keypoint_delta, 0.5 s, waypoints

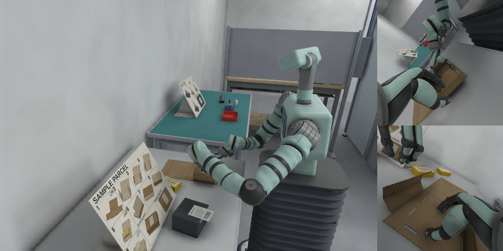R 130 772 1212, -12 94 -33, -97 -5 23, 49, tips 14 8 104, 18 69 106, 5 71 104. L 88 694 1085, 1 100 6, -23 6 -97, 20, tips 13 -23 104, 18 -56 105, 4 -56 105. Base. Camera 787, 1 38 92, 100 -2 0

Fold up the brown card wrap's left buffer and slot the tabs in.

R499509499497500500506501499t499500501i500500500m499499501 L488539458512500542511486540t500500500i500500500m500500500 B500500500
